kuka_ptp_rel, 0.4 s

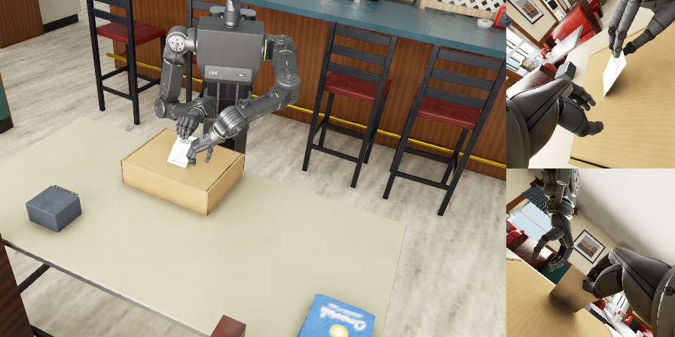R joints -1 12 -36 128 -63 -62 57, 490 -129 184, 79 -22 -58, 55 -17 82, 0, tips 12 34 103, 17 42 105, 3 42 106, -10 40 101, -23 40 92. L joints 84 7 -89 53 113 -60 -45, 587 -70 157, -6 0 -100, -10 100 0, 30, tips 12 -18 105, 18 -60 105, 3 -60 105, -10 -62 102, -23 -63 92. Torso joints 729. Base. Camera 1856 28 1031, -82 6 -58, 0 100 9

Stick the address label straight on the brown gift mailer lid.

R: PTP_REL {A1 -2.20, A2 0.05, A3 -1.11, A4 -1.02, A5 -3.44, A6 0.69, A7 3.11}
L: PTP_REL {A1 -0.01, A2 -0.02, A3 0.01, A4 -0.06, A5 0.01, A6 -0.02, A7 -0.03}
L: GRIP(29.8)
